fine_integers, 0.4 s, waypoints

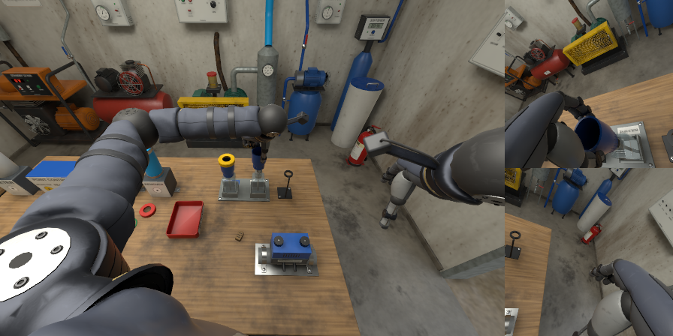R 445 -95 347, 0 0 -100, 100 0 0, 96, tips 15 -12 123, 21 106 124, 4 106 125, -13 107 122, -28 104 102. L 564 252 226, 0 -1 -100, -64 -77 1, 44, tips 15 -16 124, 24 -76 125, 7 -76 125, -10 -43 56, -22 -42 51. Base. Camera 121 38 667, 61 33 -72, 47 -88 0
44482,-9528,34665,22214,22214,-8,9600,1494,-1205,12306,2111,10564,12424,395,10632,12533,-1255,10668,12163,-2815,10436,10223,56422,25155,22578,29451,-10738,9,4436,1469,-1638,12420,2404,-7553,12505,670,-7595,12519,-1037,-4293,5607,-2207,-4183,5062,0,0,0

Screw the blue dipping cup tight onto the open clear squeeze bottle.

44479,-9542,34660,22215,22213,-6,9600,1492,-1200,12307,2112,10562,12425,393,10631,12533,-1256,10666,12164,-2815,10434,10224,56442,25183,20295,29455,-10735,6,2976,1626,-3782,12024,2274,-6476,12320,597,-6564,12205,-1070,-4256,5590,-2171,-4181,5050,0,0,1
